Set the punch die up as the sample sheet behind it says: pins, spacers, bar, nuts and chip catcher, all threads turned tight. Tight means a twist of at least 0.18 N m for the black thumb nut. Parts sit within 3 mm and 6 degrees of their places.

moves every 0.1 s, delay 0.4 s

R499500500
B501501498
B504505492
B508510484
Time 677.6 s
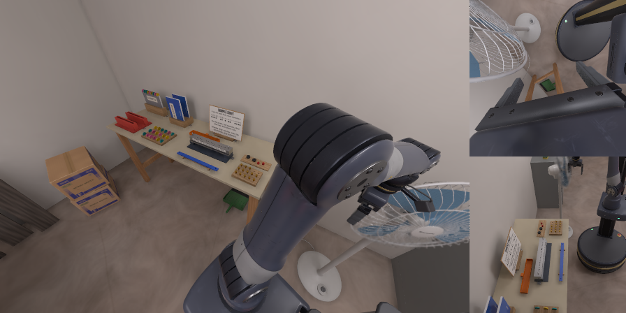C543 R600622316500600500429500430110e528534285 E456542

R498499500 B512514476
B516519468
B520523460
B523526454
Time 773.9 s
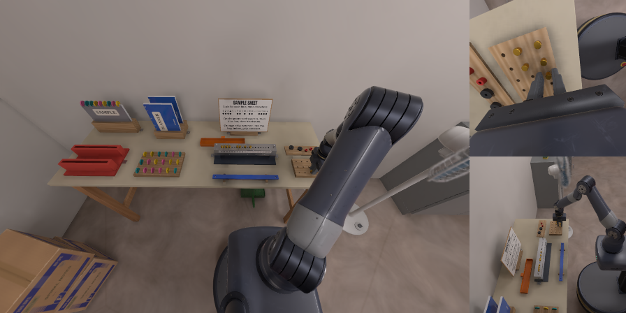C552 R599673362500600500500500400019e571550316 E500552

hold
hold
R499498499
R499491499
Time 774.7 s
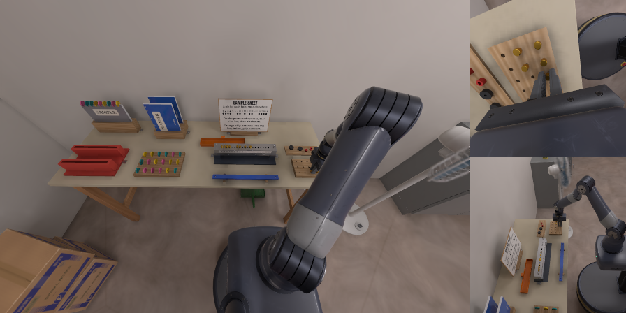C552 R599671362500600500500500400010e570549315 E500552

R460487517
R452491520
R450493520
R450492520
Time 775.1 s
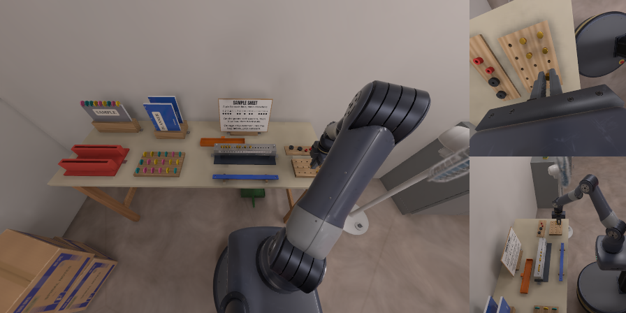C552 R592661365500600500500500400010e564544312 E500552

R450492521
R450492522
R451492521
R450491521
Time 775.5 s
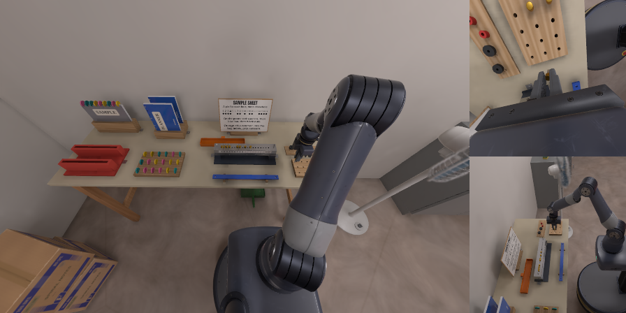C552 R571657372501600499500499400010e553541313 E500552

R450492520
R450492521
R452493520
R458495517
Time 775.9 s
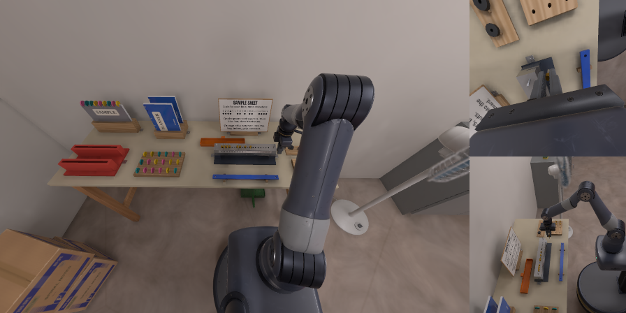C552 R549653381501600499500499400010e543542316 E500552

R468499512
R482505507
R493511503
R499508501
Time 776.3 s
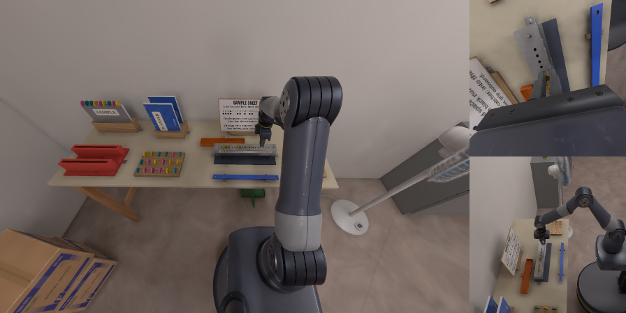C552 R529650390501600499500499400010e534545320 E500552

R500503499
hold
hold
hold
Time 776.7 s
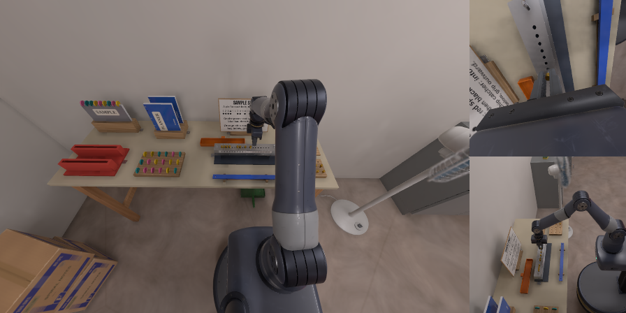C552 R524654392500600499500499400010e531548323 E500552

hold
hold
R501499499
hold
hold
R501499499
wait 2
R501500499
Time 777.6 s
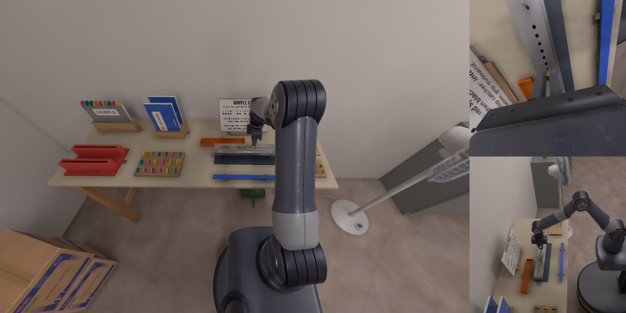C552 R524654392500600500500500400010e531548323 E500552

R501502500
R501503500
R501503499
R501503499
R501504499
R500504499
R500504499
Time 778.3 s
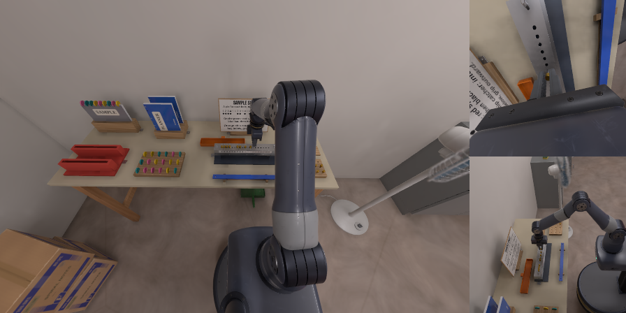C552 R524655392500600500500500400010e532548323 E500552

R500505499
R501505499
R501504499
R501504499
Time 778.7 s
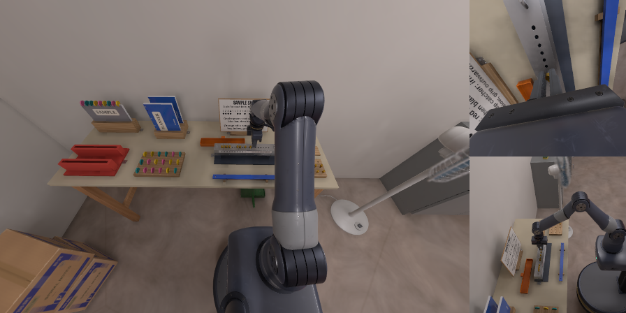C552 R524657392500600500500500400010e531549324 E500552

R500505499
R500504499
hold
hold
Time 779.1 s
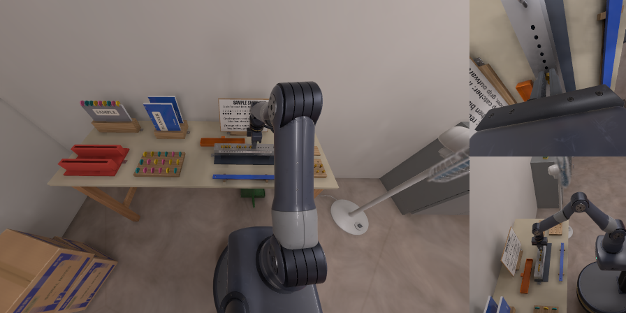C552 R524659392500600500500500400010e531550325 E500552

R501500499500500500510
R501500499500500500508
hold
hold
R501495499
